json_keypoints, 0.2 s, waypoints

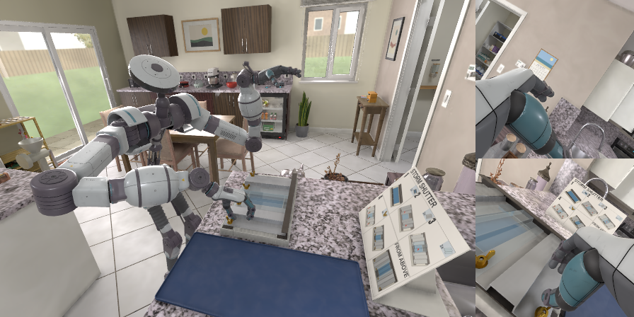R 691 -154 77, 19 11 -98, 86 47 22, 43, tips 24 25 154, 34 89 155, 9 89 155. L 654 374 563, 90 -35 -24, -42 -85 -33, 119, tips 21 14 152, 30 -130 154, 6 -130 154. Base. Camera 1140 -798 731, -52 74 -44, 83 55 -5
{"right": {"points": [667.9, -167.4, 194.5, 664.1, -169.1, 70.4, 718.2, -139.7, 84.4], "thumb": [23.7, 25.5, 153.9], "index": [33.9, 88.7, 154.6], "middle": [9.1, 89.3, 154.6]}, "left": {"points": [545.7, 416.4, 591.9, 625.3, 315.3, 540.3, 683.2, 433.3, 585.6], "thumb": [21.4, 13.5, 151.9], "index": [29.9, -129.6, 153.6], "middle": [5.8, -130.1, 154.5]}, "base": [0.0, 0.0, 0.000]}

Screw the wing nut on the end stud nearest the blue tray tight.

{"right": {"points": [663.8, -193.3, 194.4, 661.1, -194.6, 70.5, 714.1, -165.8, 84.4], "thumb": [21.7, 27.5, 152.9], "middle": [9.2, 88.8, 154.6]}, "left": {"points": [545.2, 415.7, 592.2, 624.8, 314.5, 540.6, 682.7, 432.4, 586.0]}, "base": [0.0, -0.2, 0.000]}
